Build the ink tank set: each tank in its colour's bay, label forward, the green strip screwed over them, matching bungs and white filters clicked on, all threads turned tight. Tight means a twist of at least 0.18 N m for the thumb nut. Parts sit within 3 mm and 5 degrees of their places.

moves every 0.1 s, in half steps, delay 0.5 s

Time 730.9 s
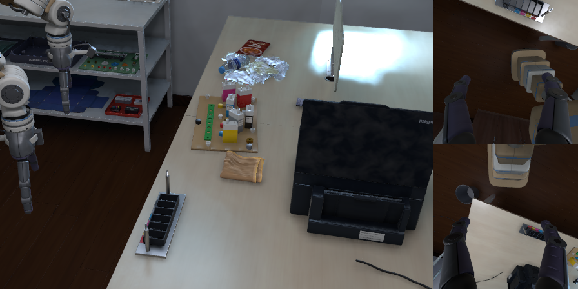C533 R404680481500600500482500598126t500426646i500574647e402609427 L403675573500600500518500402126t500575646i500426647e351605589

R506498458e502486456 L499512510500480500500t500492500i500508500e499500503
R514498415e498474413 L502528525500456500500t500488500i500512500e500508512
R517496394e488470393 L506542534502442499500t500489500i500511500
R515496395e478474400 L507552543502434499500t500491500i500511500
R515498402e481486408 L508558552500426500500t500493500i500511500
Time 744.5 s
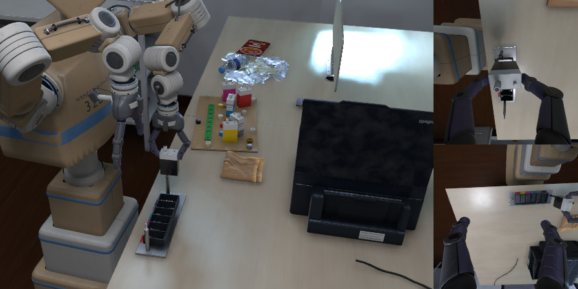C533 R451680521500600500525500597126t500426646i500574647e409605485 L469729585500600500599500485048t500532646i500467646e483635631

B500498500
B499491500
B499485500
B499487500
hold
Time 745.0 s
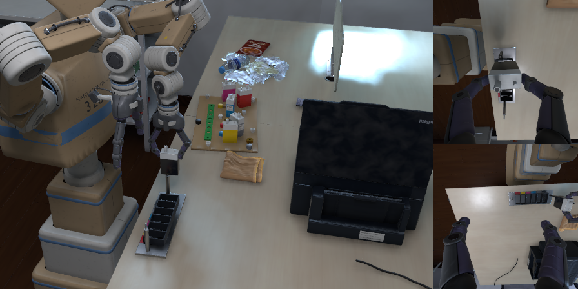C533 R451680521500600500525500597126t500426646i500574647e409605485 L470729585500600500599500485048t500532646i500467646e483635632

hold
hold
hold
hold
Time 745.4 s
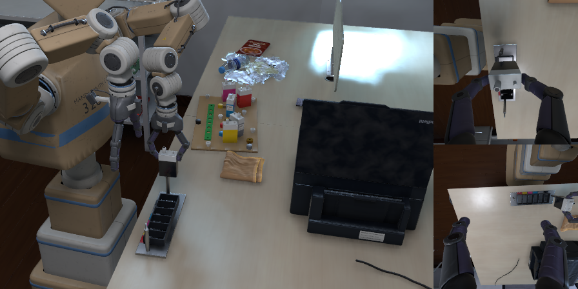C533 R450680517500600500525500597126t500426646i500574647e408605481 L468729582500600500599500485048t500532646i500467646e482635629

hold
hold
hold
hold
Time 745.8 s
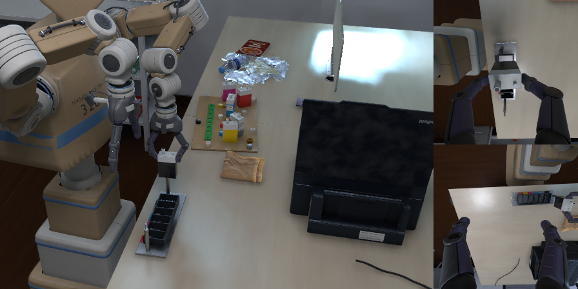C533 R450679517500600500525500597126t500426646i500574647e408605480 L468729582500600500599500485048t500532646i500467646e482635628

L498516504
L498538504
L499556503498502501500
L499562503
